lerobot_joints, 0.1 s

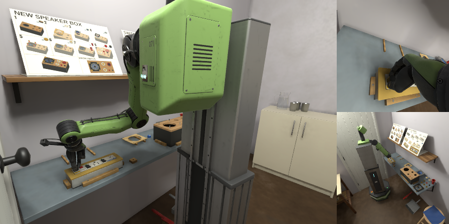R joints -16 33 113 -108 112, 290 -403 835, 1 5 -100, -28 -96 -5, 13, tips 15 33 124, 24 62 125, 6 61 125, -10 43 56. Torso joints 783. Base. Camera 311 381 1271, -52 -82 -25, -85 53 3
{"j1.pos": -15.9, "j2.pos": 32.6, "j3.pos": 112.8, "j4.pos": -108.4, "j5.pos": 112.1, "grip.pos": 14, "thumb_x.pos": 15.5, "thumb_y.pos": 33.1, "thumb_z.pos": 123.9, "index_x.pos": 23.7, "index_y.pos": 62.1, "index_z.pos": 124.6, "middle_x.pos": 6.3, "middle_y.pos": 60.9, "middle_z.pos": 124.9, "ring_x.pos": -9.8, "ring_y.pos": 43.4, "ring_z.pos": 55.6, "t1.pos": 783.3, "forward.pos": 0.0, "left.pos": 0.0, "turn_left.pos": 0.0}

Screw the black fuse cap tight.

{"j1.pos": -15.9, "j2.pos": 32.5, "j3.pos": 112.8, "j4.pos": -108.3, "j5.pos": 111.9, "grip.pos": 13, "thumb_x.pos": 15.6, "thumb_y.pos": 31.8, "thumb_z.pos": 124.0, "index_x.pos": 24.8, "index_y.pos": 62.4, "index_z.pos": 124.7, "middle_x.pos": 6.4, "middle_y.pos": 61.9, "middle_z.pos": 125.0, "ring_x.pos": -9.8, "ring_y.pos": 42.8, "ring_z.pos": 55.8, "t1.pos": 783.3, "forward.pos": 0.0, "left.pos": 0.0, "turn_left.pos": 0.0}
